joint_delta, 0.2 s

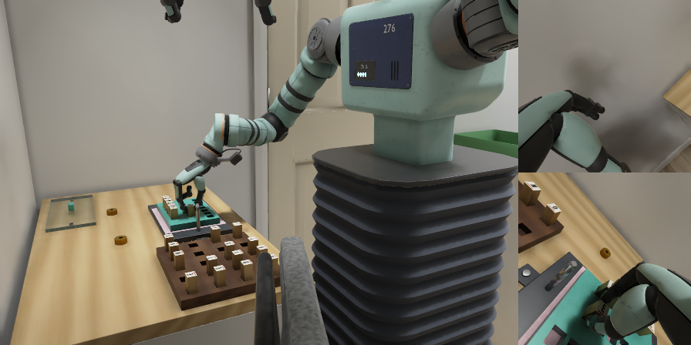R joints 14 39 -31 117 39 -89 74, 428 -218 30, 0 0 -100, 100 -4 0, 7, tips 13 25 104, 13 51 106, 5 38 53. L joints 89 82 -59 110 109 -95 80, 498 266 401, 0 0 -100, -100 0 0, 81, tips 13 10 103, 18 -89 104, 3 -90 105. Torso joints 309. Base. Camera 638 671 350, -39 -89 -25, -92 40 -1

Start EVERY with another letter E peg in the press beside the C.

R500500500500500500500503t500498500i499502500m500500500 B500500500
